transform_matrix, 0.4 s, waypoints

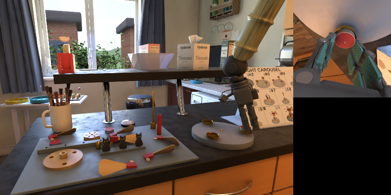R 365 -682 62, -31 -5 -95, 13 -99 1, 37. Base. Camera 390 101 311, 47 -86 -21, -88 -48 0
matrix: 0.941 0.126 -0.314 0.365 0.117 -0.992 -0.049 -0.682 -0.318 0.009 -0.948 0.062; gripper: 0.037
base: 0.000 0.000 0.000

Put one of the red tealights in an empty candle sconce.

matrix: 0.942 0.126 -0.311 0.365 0.117 -0.992 -0.049 -0.681 -0.315 0.010 -0.949 0.061; gripper: 0.051
